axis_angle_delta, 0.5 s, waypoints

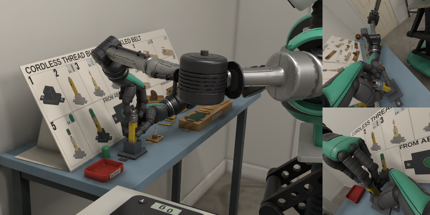R 524 132 65, 2 90 -43, 100 -3 -1, 14, tips 15 32 124, 23 62 125, 6 61 125, -10 43 56, -22 42 51. L 522 138 121, 1 0 -100, 20 98 0, 33, tips 15 -23 124, 24 -71 125, 6 -71 125, -10 -40 66, -21 -39 59. Camera 92 1262 530, 28 -91 -31, -95 -31 3

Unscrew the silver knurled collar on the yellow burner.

right position: 0.0 0.0 -0.3; rotation: -0.83 0.27 0.50 0.2; gripper: 0.0; thumb: -0.1 2.6 -1.0; index: -0.2 -1.4 -0.5; middle: 0.0 -1.3 -0.6; ring: 0.0 0.0 0.0; little: 0.0 0.0 0.0
left position: 0.1 -0.1 0.1; rotation: -0.01 0.02 -1.00 21.3; gripper: 3.3; thumb: 0.0 0.0 0.0; middle: 0.0 0.0 0.0; ring: 0.0 -0.1 -0.1; little: 0.0 0.0 0.0
